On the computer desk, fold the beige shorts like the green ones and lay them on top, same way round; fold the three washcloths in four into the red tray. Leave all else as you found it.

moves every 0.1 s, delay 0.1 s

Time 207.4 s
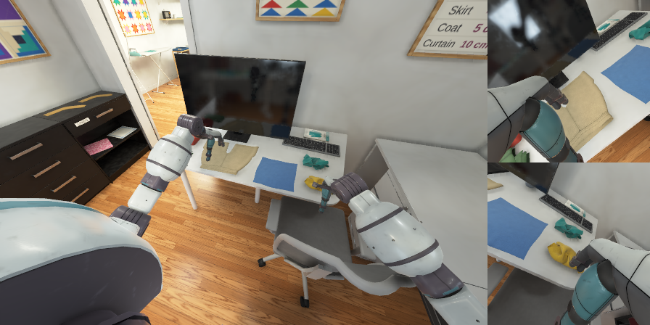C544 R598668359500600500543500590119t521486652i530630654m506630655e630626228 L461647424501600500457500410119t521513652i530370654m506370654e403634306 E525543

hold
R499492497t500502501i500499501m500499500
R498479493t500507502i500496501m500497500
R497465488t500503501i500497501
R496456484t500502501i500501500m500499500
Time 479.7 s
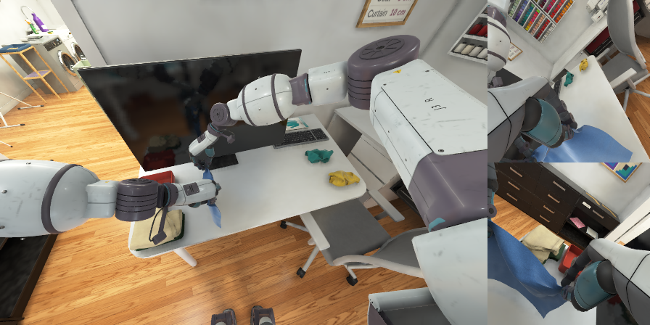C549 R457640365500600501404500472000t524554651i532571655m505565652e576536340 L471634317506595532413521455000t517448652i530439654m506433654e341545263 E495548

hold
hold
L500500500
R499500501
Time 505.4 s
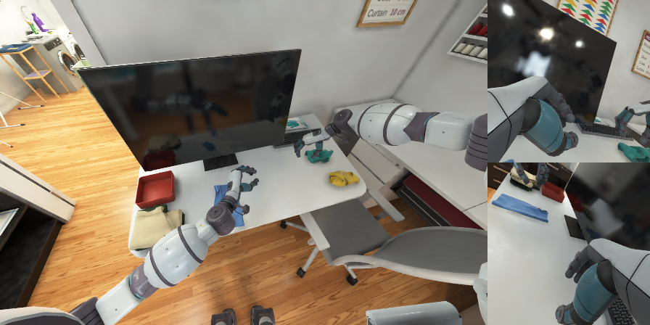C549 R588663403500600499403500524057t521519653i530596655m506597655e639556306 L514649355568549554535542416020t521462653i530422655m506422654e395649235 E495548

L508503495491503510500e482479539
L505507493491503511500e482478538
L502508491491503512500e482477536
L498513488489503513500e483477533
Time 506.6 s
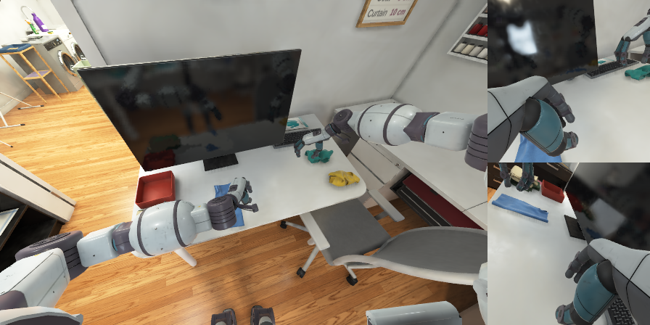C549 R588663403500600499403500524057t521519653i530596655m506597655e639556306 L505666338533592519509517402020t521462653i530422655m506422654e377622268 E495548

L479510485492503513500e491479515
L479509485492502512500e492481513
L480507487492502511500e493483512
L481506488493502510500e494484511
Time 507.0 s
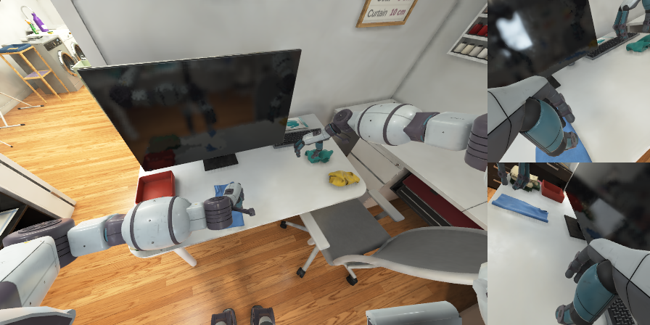C549 R588663403500600499403500524057t521519653i530596655m506597655e639556306 L495670331518598508504508400020t521462653i530422655m506422654e373614273 E495548

L482506489494502510500e495486510
L483504490495501509500e496487508
L485503492495501507500e496489507
L488502492496501506500e497491505
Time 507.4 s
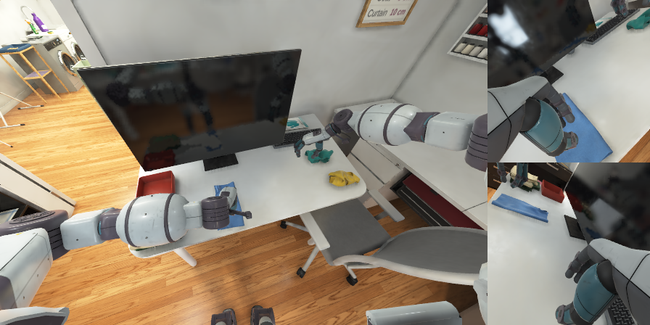C549 R588663403500600500403500524057t521519653i530596655m506597655e639556306 L488672327506600501501501400020t521462653i530422655m506422654e371609276 E495548

L490502494497501505500e498493504
L493501496498501504500e499494503
L495502497e499496503
L498501499499500501500e500499502
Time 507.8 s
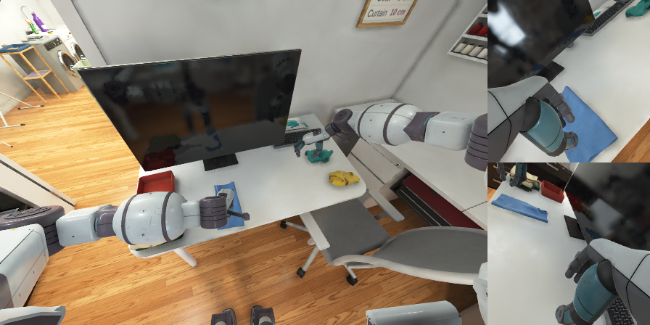C549 R588663403500600499403500524057t521519653i530596655m506597655e639556306 L484673325500600498500498400020t521462653i530422655m506422654e370606278 E495548

hold
hold
hold
hold
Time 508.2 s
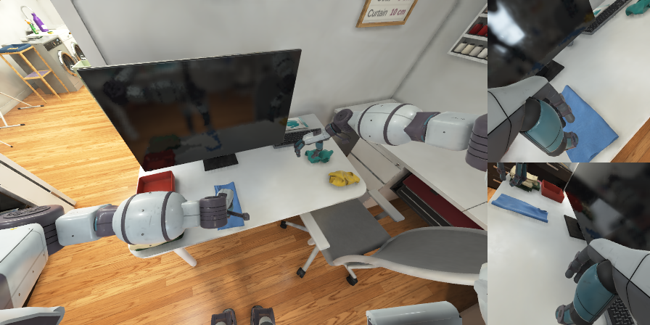C549 R588663403500600499403500524057t521519653i530596655m506597655e639556306 L484673325500600497500497400020t521462653i530422655m506422654e370606278 E495548

hold
L500499500
L500496502
L500494503
L500495503
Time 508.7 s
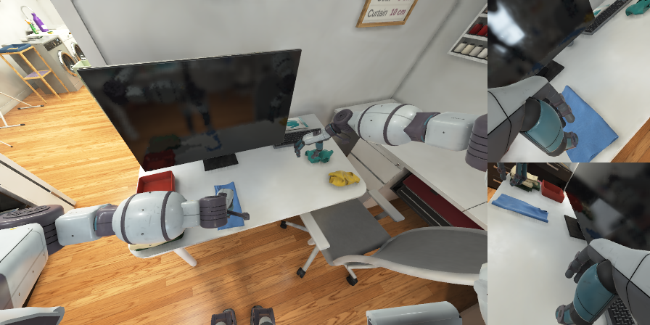C549 R588663403500600499403500524057t521519653i530596655m506597655e639556306 L484672325500600497500497400020t521462653i530422655m506422654e370606278 E495548

hold
hold
hold
L500509501
L500520500
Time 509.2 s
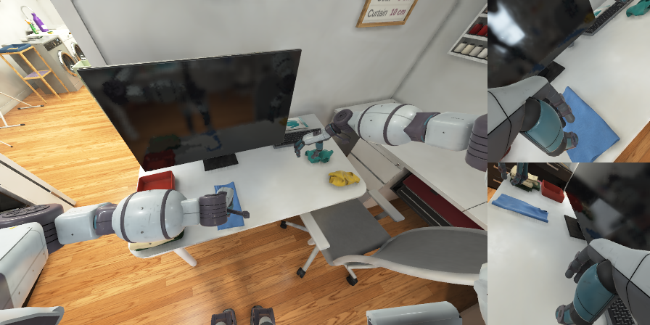C549 R588663403500600499403500524057t521519653i530596655m506597655e639556306 L484671325500600497500497400020t521462653i530422655m506422654e370606278 E495548

L500532500e504511495
L500536500e505511494
L500536501e506512494
L499532500e505511493
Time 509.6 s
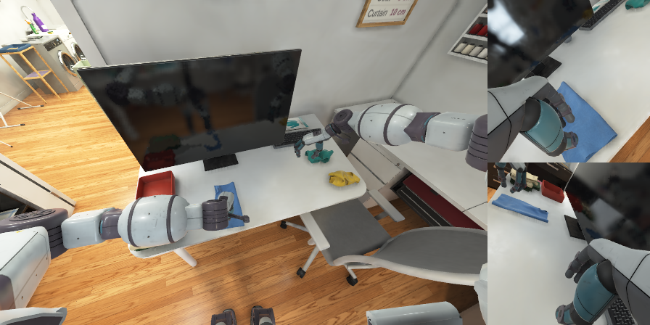C549 R588663403500600499403500524057t521519653i530596655m506597655e639556306 L484682326500600497500497400020t521462653i530422655m506422654e371609276 E495548

L499526500e504509495
L499520499e503507496
L500513500e503505498
L500510499e502504498
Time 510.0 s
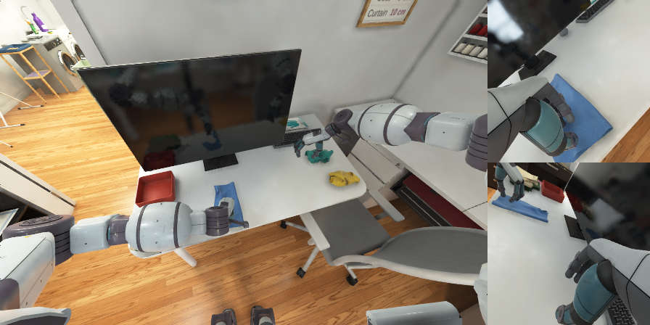C549 R588663403500600500403500524057t521519653i530596655m506597655e639556306 L484694326500600497500497400020t521462653i530422655m506422654e373614274 E495548

L501504499e502502499
L501501496
L502500492
L503501489
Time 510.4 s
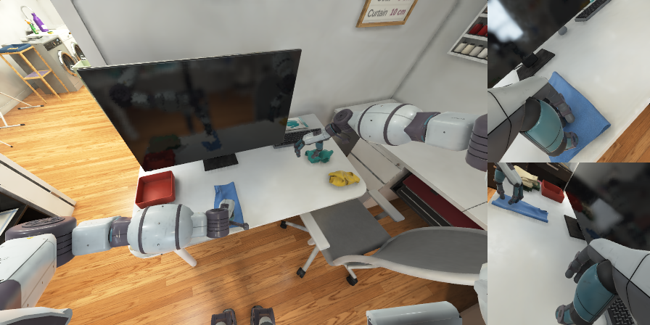C549 R588663403500600500403500524057t521519653i530596655m506597655e639556306 L484696325500600497500497400020t521462653i530422655m506422654e373615273 E495548

L504500487
L504500486
L504500485
L505500484e503504498
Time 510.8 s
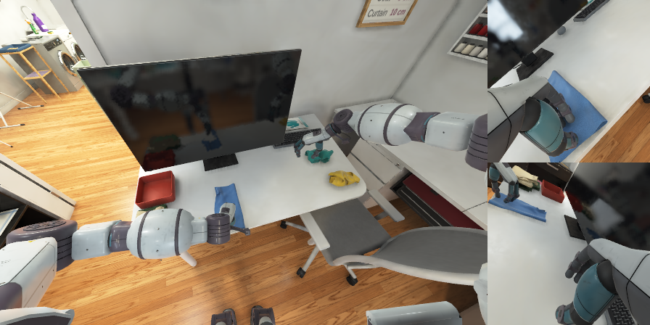C549 R588663403500600499403500524057t521519653i530596655m506597655e639556306 L486696319500600497500497400020t521462653i530422655m506422654e374617271 E495548

L505500484
L505500485
L504501486
L504500487
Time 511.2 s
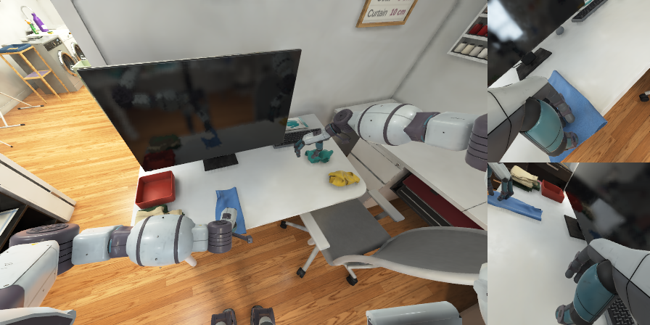C549 R588663403500600499403500524057t521519653i530596655m506597655e639556306 L488696313500600497500497400020t521462653i530422655m506422654e375619270 E495548

L503500489
L502501492
L501501496
hold
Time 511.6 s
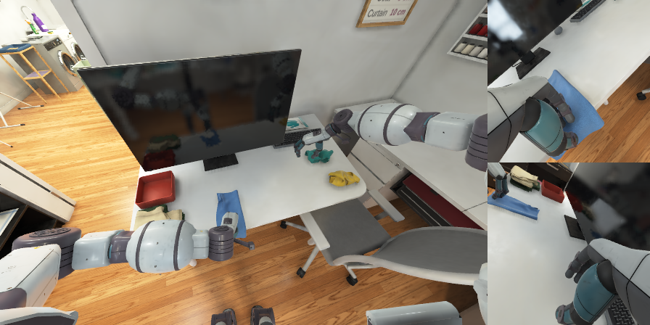C549 R588663403500600499403500524057t521519653i530596655m506597655e639556306 L489696309500600497500497400020t521462653i530422655m506422654e375620269 E495548

hold
hold
hold
hold
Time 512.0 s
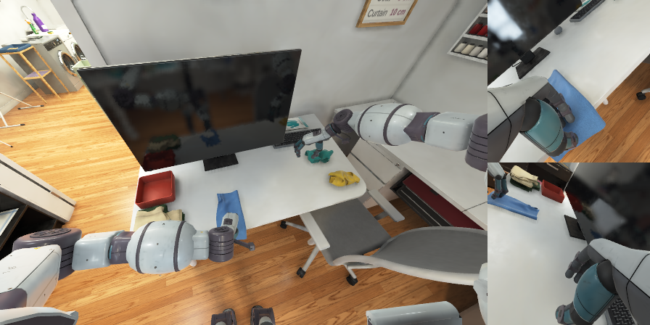C549 R588663403500600499403500524057t521519653i530596655m506597655e639556306 L489696309500600497500497400020t521462653i530422655m506422654e375620269 E495548

L500501499
L500503498i500500499
hold
hold
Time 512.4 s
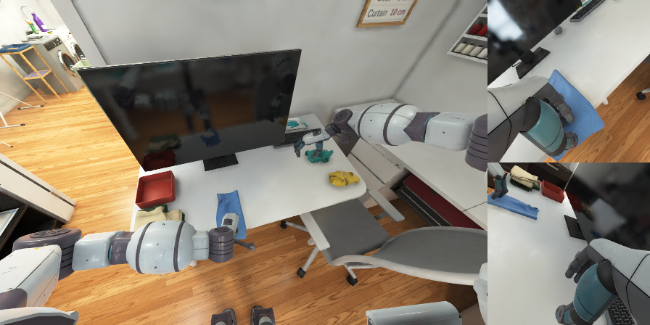C549 R588663403500600499403500524057t521519653i530596655m506597655e639556306 L489696309500600498500498400020t521462653i530422654m506422654e375620268 E495548

L499502499
hold
hold
Li500500501
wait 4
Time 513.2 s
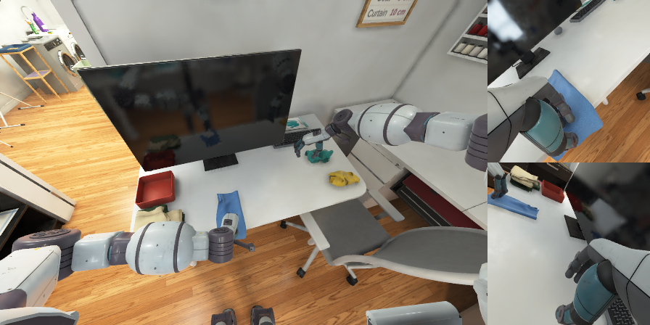C549 R588663403500600499403500524057t521519653i530596655m506597655e639556306 L489696309500600498500498400020t521462653i530422655m506422654e375620268 E495548

hold
L500499498502500501500t500503500i500497500m500496500e501500501
L500495496506500501500t500502500m500497500e500501499
L501490494509500500500t500505500i500494500m500495500e499502495
L500489492511500500500t500501500i500498500m500499500e498504491
L500492492513500500500t500504500i500497500m500497500e500507489
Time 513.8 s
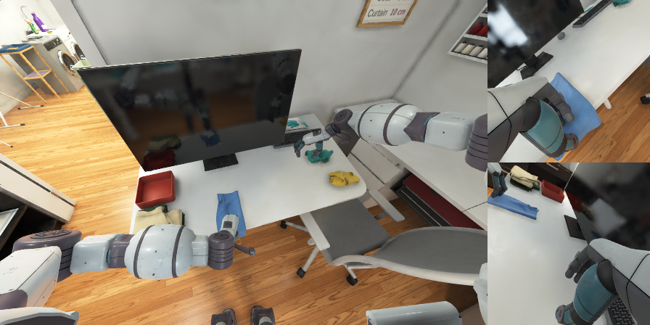C549 R588663403500600499403500524057t521519653i530596655m506597655e639556306 L489693307500600507500507400027t521465653i530418655m506418654e374621266 E495548

L500497491514500500500t500502500i500499500m500499500e501509488
L500500490514500500500t500505500i500496500m500496500
L500501490514500500500t500501500i500499500m500499500
L500503490514500500500t500504500i500496500m500496500
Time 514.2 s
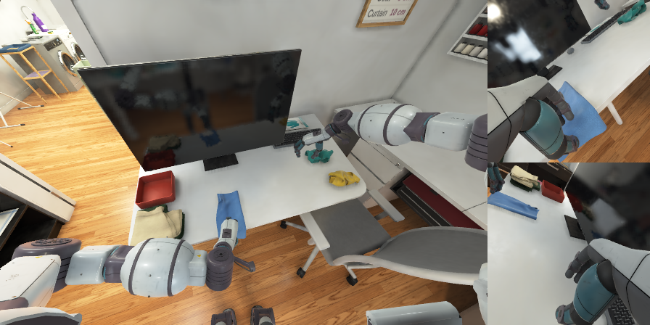C549 R588663403500600500403500524057t521519653i530596655m506597655e639556306 L489692304500597526500526403033t521469653i530415655m506415654e375625261 E495548

L500504490514500500500t500501500i500499500m500499500
L501503492515500500500t500505500i500496500m500496500e506510491
L501504492514500500500t500501500i500499500m500499500
L500504495514500500500t500504500i500496500m500496500
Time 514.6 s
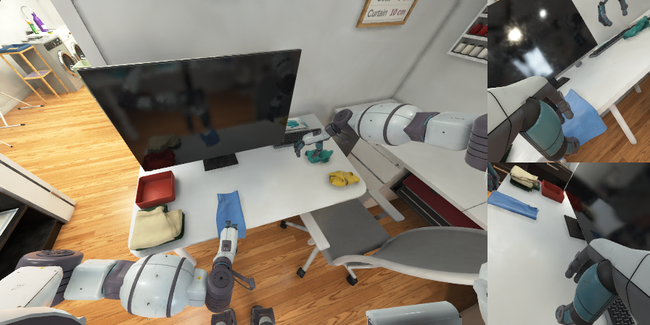C549 R588663403500600500403500524057t521519653i530596655m506597655e639556306 L489692302500589545500545411039t521472653i530412655m506412654e377629257 E495548

L499506496514500501500t501506500i500494500m500494500
L500509497515500500500t501510500i500491500m500491500
L500513498514500500500t500512500i500489500m500489500e511511496
L500516499513500500500t500512500i500489500m500489500e513511497
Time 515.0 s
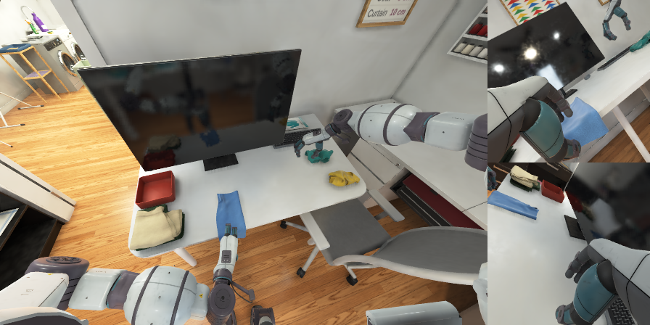C549 R588663403500600499403500524057t521519653i530596655m506597655e639556306 L489695301500579562500562421054t522479653i530405655m506405655e380633253 E495548

L500517500512500500500t500511500i500489500m500489500e513511497
L501516500510500500500t500508500e512510496
L500513499508500500500e510508498
L500507500e506504499
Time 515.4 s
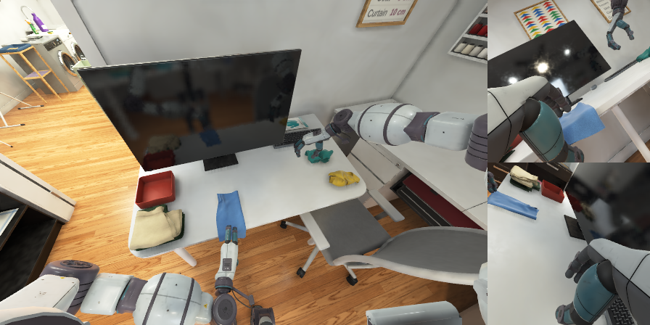C549 R588663403500600499403500524057t521519653i530596655m506597655e639556306 L489701302500568573500573432078t521491653i530393655m506393655e385637252 E495548

L500503500
hold
hold
L504502507
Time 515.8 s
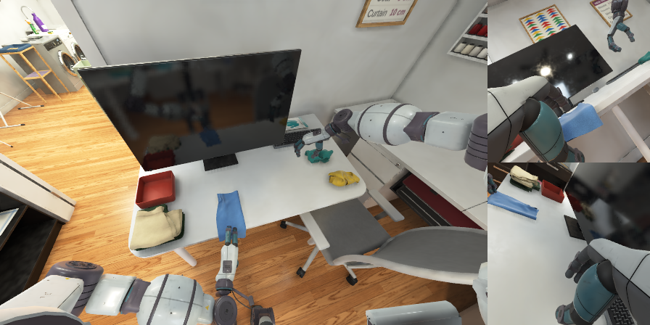C549 R588663403500600500403500524057t521519653i530596655m506597655e639556306 L489702302500566575500575434080t521492653i530392655m506392655e385637252 E495548

L507503515
L504503520
L497502520
L494500521e496494510
